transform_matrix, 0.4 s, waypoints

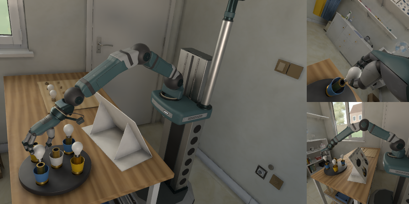R 808 191 192, 20 4 -98, 95 23 21, 36, tips 15 19 125, 22 71 126, 4 70 126. Base. Camera 878 967 796, -53 -73 -44, -84 52 14
matrix: -0.233 0.951 0.203 0.808 0.972 0.229 0.044 0.191 -0.005 0.207 -0.978 0.192; gripper: 0.036; thumb: 0.015 0.019 0.125; index: 0.022 0.071 0.126; middle: 0.004 0.070 0.126
base: 0.000 0.000 0.000

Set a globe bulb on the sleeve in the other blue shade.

matrix: -0.231 0.951 0.204 0.809 0.973 0.227 0.042 0.191 -0.006 0.209 -0.978 0.167; gripper: 0.022; thumb: 0.016 0.034 0.122; index: 0.021 0.062 0.124; middle: 0.004 0.066 0.124
